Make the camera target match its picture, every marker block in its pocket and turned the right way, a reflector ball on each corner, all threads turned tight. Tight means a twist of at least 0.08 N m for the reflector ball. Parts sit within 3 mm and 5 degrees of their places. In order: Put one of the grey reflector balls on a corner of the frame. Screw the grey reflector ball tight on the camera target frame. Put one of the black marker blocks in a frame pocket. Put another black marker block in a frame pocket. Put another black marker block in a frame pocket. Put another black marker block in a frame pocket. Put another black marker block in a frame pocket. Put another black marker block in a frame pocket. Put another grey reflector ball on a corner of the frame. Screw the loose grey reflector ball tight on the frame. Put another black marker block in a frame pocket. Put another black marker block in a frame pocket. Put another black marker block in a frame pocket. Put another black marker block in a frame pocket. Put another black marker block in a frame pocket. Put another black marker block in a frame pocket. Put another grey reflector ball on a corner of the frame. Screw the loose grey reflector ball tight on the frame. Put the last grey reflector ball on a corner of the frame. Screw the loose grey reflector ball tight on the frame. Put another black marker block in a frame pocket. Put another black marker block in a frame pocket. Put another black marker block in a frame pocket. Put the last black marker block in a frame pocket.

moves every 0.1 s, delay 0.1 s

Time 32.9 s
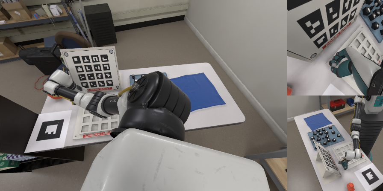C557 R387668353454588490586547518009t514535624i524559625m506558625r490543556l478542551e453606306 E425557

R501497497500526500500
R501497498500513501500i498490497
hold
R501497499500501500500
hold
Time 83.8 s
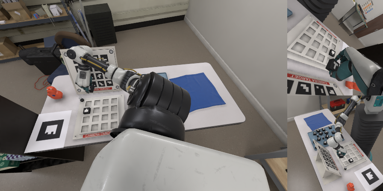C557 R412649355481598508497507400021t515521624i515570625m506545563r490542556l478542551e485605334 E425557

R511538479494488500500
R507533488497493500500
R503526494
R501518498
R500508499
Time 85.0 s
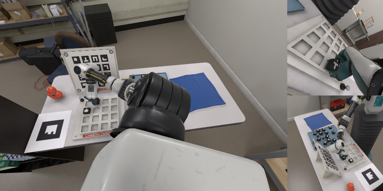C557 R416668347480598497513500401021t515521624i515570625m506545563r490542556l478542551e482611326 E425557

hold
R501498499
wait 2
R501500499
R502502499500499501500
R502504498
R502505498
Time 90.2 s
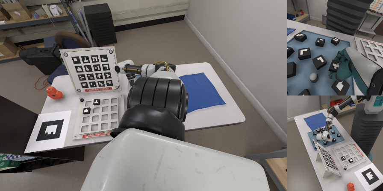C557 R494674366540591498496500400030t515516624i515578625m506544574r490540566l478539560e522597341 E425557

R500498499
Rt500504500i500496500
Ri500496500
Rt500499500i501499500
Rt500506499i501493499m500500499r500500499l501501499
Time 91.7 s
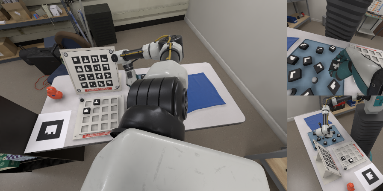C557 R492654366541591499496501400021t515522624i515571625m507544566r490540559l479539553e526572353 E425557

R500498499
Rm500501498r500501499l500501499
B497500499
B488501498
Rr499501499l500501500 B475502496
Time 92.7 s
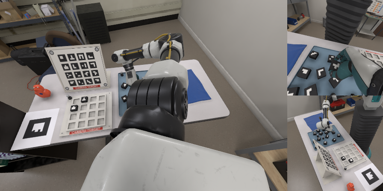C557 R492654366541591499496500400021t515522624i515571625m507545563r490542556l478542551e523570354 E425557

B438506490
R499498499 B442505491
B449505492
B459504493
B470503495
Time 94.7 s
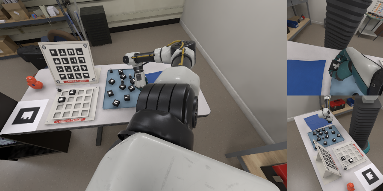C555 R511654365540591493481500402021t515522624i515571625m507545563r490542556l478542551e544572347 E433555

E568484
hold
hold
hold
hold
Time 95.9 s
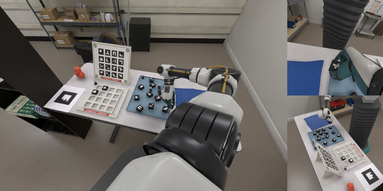C551 R545656355535591480450500413021t515522624i515571625m507545563r490542556l478542551e574576327 E450551

R442501510500520500500
R433501511500523500500
R429501512500525500500
R429501512501525499500
R428502512501526500500
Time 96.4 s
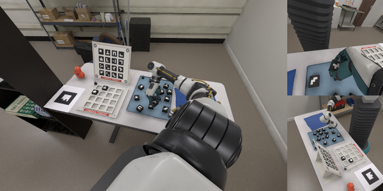C551 R511657361525591467420500440021t515522624i515571625m507545563r490542556l478542551e555599326 E450551

R428502512501526500500
R429502512501526500500
R429501512501526500500
R429501511501526501500
R430502511501526501500
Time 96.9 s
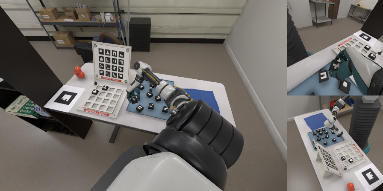C551 R478658366510591460403500477021t515522624i515571625m507545563r490542556l478542551e538608326 E450551

R431502511501525500500
R433502511501524500500
R443505509501521500500
R455511507501518500500
R472518504502512500500
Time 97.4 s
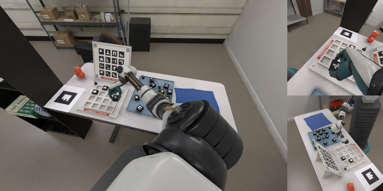C551 R445660372494591458401501516021t515522624i515571625m507545563r490542556l478542551e516613322 E450551

R486522502502506500500
R496522500
R500517500501501500500
R502509499
hold
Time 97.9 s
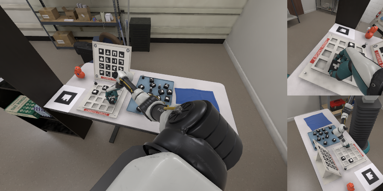C551 R439670373491591460403501524021t515522624i515571625m507545563r490542556l478542551e507613320 E450551

hold
hold
R500499498502500500500
R500501497504501500500
R500503497504501500500
R500504497
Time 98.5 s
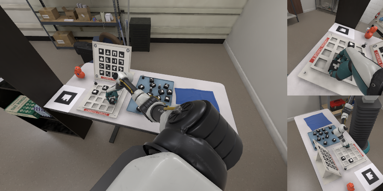C551 R439671373490592462403500524021t515522624i515571625m507545563r490542556l478542551e508614319 E450551

R500504498
R501504498
R501505498
R500504498
R500500499501500500500
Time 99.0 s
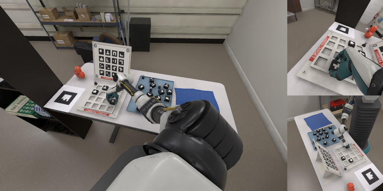C551 R439674372490593464403499525021t515522624i515571625m507545563r490542556l478542551e508615318 E450551

hold
hold
Rt502515497i502485496r500501500
R500500499t501506499i501494499
Rt500499500i500501500r500499500
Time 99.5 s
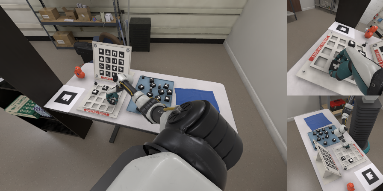C551 R439674373490593465403499525021t516522624i515571625m507545563r490542556l478542551e508615318 E450551

R500498498t500497500i500503500r500499500
R501490498t499495500i500505500
R502482498t499490500i500510500m500499505r500499504l500500502
R509473498501496500500t499492500i500508500m500499506l501498505
R518472496501492500500i500505500m500500506l500499503
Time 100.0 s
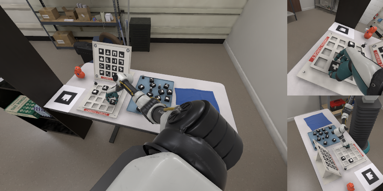C551 R440671372490593465403499525029t516517624i515577625m507544564r490541557l478542552e510615318 E450551

R533478495501486500500t500499500m500500506r500499505l501498505
R547488492501480500500m500500505
R560494491502475500500i500499500m500500504r500500504l501499504
R567497490503472500500r500500502
R571498489503470500500r500500502
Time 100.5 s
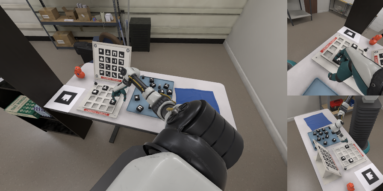C551 R461663370501594467400499494036t515512624i515582625m507544573r490540564l479539559e529613322 E450551

R572498489503469501500
R571498489503469501500
R572498489503469501500
R571498488502470501500
R572498489502470502500
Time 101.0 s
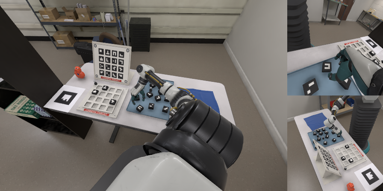C551 R493663365514596476414500449036t515512624i515582625m507544574r490540566l479539559e546606324 E450551

R571498489502470502500
R569498489502471502500
R562499490501474502500
R551502492501479502500
R536508494500485501500
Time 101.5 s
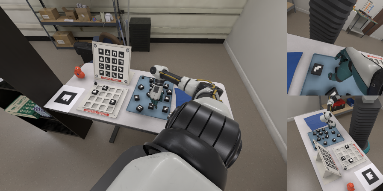C551 R527663361519598489448500414036t515512624i515582625m507544574r490540566l479539559e566592325 E450551

R521513496500491500500
R509515498
R503513499
R500507499
hold
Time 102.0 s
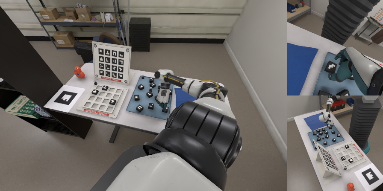C551 R538669359519598492462500408036t515512624i515582625m507544574r490540566l479539559e568593322 E450551

hold
R499506498t500505500i500495500
R500514498
R500514498i500495500
R499507500t500504500i500495500
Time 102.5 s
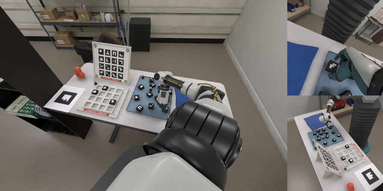C551 R538674359519598492462500408030t515516624i515577625m507544574r490540566l479539559e565598321 E450551

Rt500504500i500495500
R499499499i500495500
Rt500504500i500495500
Rt500504500i500497500
Ri501495499
R500497499t500511498i501488497m500500498r500501498l500500498
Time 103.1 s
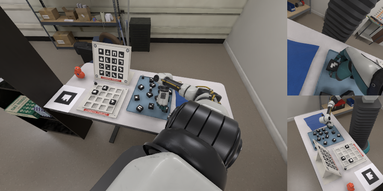C551 R538675359519598492462500408024t515520625i515572626m507544574r490540566l479539559e564599321 E450551

R500490499t501517496i502482495m500500497r500500497
R499480499t501519495i502482495m500500497l501500497
R499469500t502520495i503481495m500500497r500500497
R497463500500501500500m500500497r500500497l501501497
R489468499500504500500t501519496m500500497
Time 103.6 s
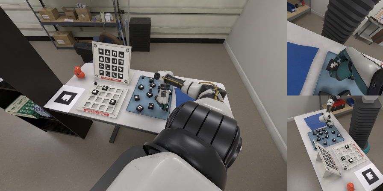C551 R538669359520598492462500408021t515521624i515570625m507544570r490540563l479539557e568592322 E450551

R477477499500508500500m500500497r500500497l500500498
R460488500500514501500m500500497l500500498
R446495502500519501500
R434498502499522500500t502519496m500500497r500501497l500501498
R428498502500524500500
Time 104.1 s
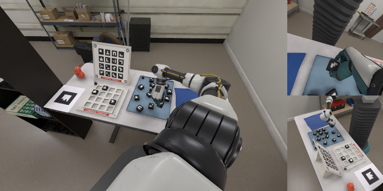C551 R521660360517598488443500418021t515521624i516570625m507544566r490540559l479540553e564593325 E450551

R426499502500526500500
R426499502501526500500m500501499r500501499l500501499
R426499502501526500500
R426498501501526500500
R426499501500526501500r499501499
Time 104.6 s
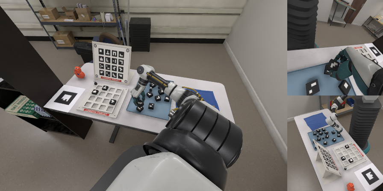C551 R488660361512598482416500446022t515521624i516570625m507545563r490541557l478541551e549607323 E450551

R425499502501526501500
R426499502501526500500
R427499501501526500500
R428500501501526500500
R431500501502525500500
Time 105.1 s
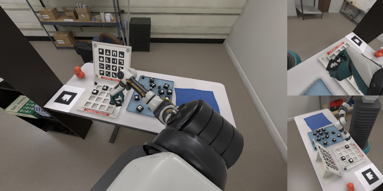C551 R447659362502598478400500492022t515521624i516570625m507545563r490542556l478542551e515619314 E450551

R440503501502522500500
R452508500501518500500
R471516500501512500500
R484522500501507500500
R496522500
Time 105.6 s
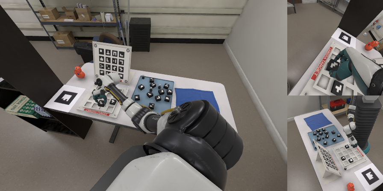C551 R423664363495598479403500523022t515521624i516570625m507545563r490542556l478542551e497619307 E450551

R500517499
R501509498
R501503498501500500500t503519495r500501500
hold
hold
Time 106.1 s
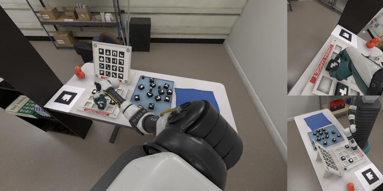C551 R422670363495598479403500524022t515521624i516570625m507545563r490542556l478542551e496619306 E450551

hold
R500499499
R500501499501501500500
R500502499
R500504499500501500500
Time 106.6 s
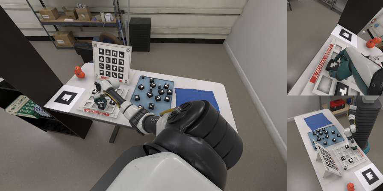C551 R422671363495598480403500525022t517521624i516570625m507545563r490543556l478542551e497620306 E450551

R500504499
R500504499
R500505498
R500504498
hold
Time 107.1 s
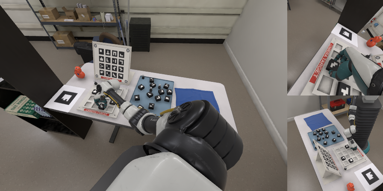C551 R422674363495598480403500525022t517521624i516570625m507545563r490543556l478542551e496619306 E450551

hold
R501500499t501512498i501488498
Rt500503500i500497500
Rt500498500i500502500
R500497499t500496500i500503500
R500490499t500494500i500507500m500500501r500500501l500500501
R502480499501499500500t499491500i500510500m500499505r500498503
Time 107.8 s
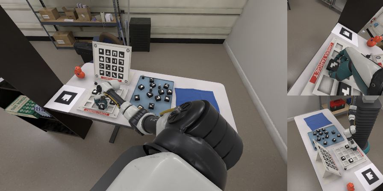C551 R422674363495598480403500525026t517518624i516573626m507545563r490543556l478542551e496619306 E450551

R510473498503496499500t499494500i500508500m500500506r500498506l501498505
R521471497505490499500t499497500m500500506r500499504l500499503
R538479496509483499500m500500506r500500503l501498506
R553489496513476499500i499500500r500500502
R566497495516470500500m500499504r500500502
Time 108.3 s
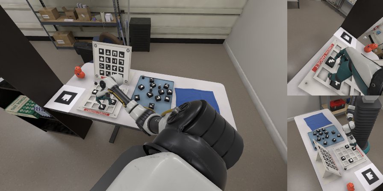C551 R433663363498599489400499509037t516512624i516582626m507544572r490541562l478540557e504622307 E450551

R572498495518467502500r500500502l500500502
R575499495518466504500r500500502
R574499495517466505500r500500502
R571500495515468507500
R566500495513470508500r500499501
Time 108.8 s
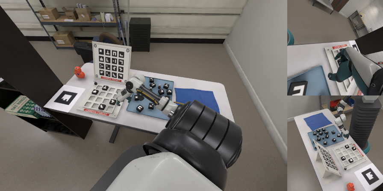C551 R470663362489597520413500450036t515512624i515582626m507543574r490541565l478539560e553613313 E450551

R557500496511474508500r500499501
R548500498508478508500
R534506499505484506500
R522513501503490504500
R510516500502495502500
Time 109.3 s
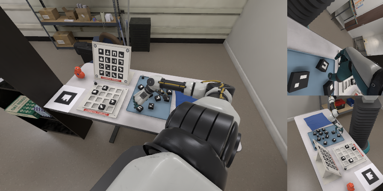C551 R491666361470592526435500424036t515512624i515582626m507543574r490540566l478539560e573589320 E450551

R503515500
R500509500
hold
hold
R499499499
hold
